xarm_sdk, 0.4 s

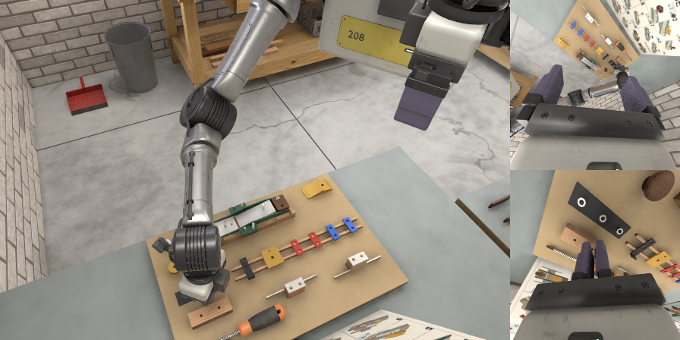R 607 -117 88, 1 -1 -100, -98 -20 0, 8. L 390 110 533, 0 0 -100, 100 -2 1, 94. Base. Camera 807 115 808, -56 -33 -76, -52 86 0
right.set_servo_cartesian([606.7, -116.6, 87.8, -179.8, -0.3, -78.5])
right.set_gripper_position(71)
left.set_servo_cartesian([390.4, 110.0, 533.2, 179.7, 0.1, 89.0])
left.set_gripper_position(850)
base.move(0.0, 0.0, 0.0)

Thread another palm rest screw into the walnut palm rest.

right.set_servo_cartesian([504.3, -103.5, 95.9, -180.2, -0.1, -31.2])
right.set_gripper_position(50)
left.set_servo_cartesian([390.2, 110.1, 533.1, 179.7, 0.1, 89.0])
base.move(0.0, 0.1, 0.0)
